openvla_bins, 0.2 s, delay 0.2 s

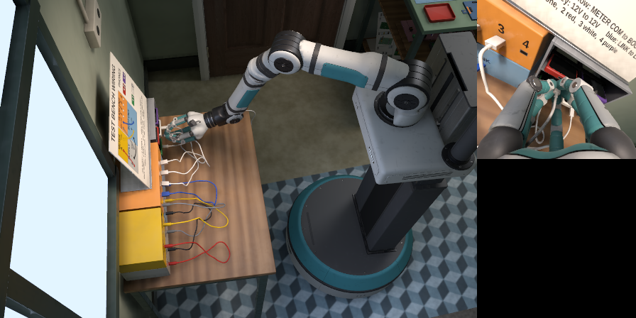R -257 -91 1737, -94 32 15, -7 -59 80, 7, tips 0 -12 146, 10 -3 146, 7 10 146, -6 8 146, -9 -3 146. Base. Camera 2360, 0 -50 -87

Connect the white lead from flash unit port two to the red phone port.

125 128 129 132 120 135 0 128 128 128 128 128 128 128 128 128 128 128 128 128 128 128 128 128 128
